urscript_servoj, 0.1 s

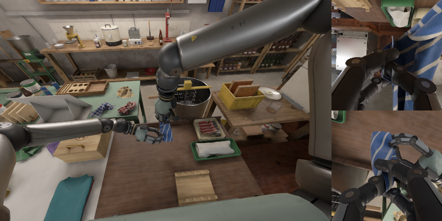R joints 131 16 -120 115 -57 23 75, 472 -41 364, 9 4 -99, -38 93 0, 0, tips 0 -2 143, 23 -8 142, 0 12 150, -23 -7 143. L joints 77 41 -114 96 -8 38 -36, 460 -17 209, -21 -91 -34, 97 -22 -1, 0, tips 0 6 145, 23 7 143, 0 -10 149, -23 5 143. Torso joints 852. Base. Camera 135 -8 779, 68 -8 -73, -11 -99 0
servoj([2.2903, 0.2798, -2.0884, 2.0052, -0.9863, 0.4034, 1.3130]) # right
rq_move(255) # right
set_thumb([0.000, -0.002, 0.143]) # right
set_index([0.023, -0.008, 0.142]) # right
set_middle([0.000, 0.012, 0.150]) # right
set_ring([-0.023, -0.007, 0.143]) # right
servoj([1.3391, 0.7242, -1.9895, 1.6824, -0.1361, 0.6659, -0.6359]) # left
rq_move(255) # left
set_thumb([0.000, 0.006, 0.145]) # left
set_index([0.023, 0.007, 0.143]) # left
set_middle([0.000, -0.010, 0.149]) # left
set_ring([-0.023, 0.005, 0.143]) # left
set_torso([0.852])
set_base([0.000, 0.000, 0.0000])

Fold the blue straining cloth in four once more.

set_thumb([0.000, 0.011, 0.136]) # right
set_middle([0.000, -0.007, 0.142]) # right
set_ring([-0.023, -0.008, 0.143]) # right
set_thumb([0.000, -0.009, 0.137]) # left
set_middle([0.000, 0.006, 0.143]) # left
set_ring([-0.023, 0.006, 0.143]) # left
set_base([0.000, 0.000, -0.0002])
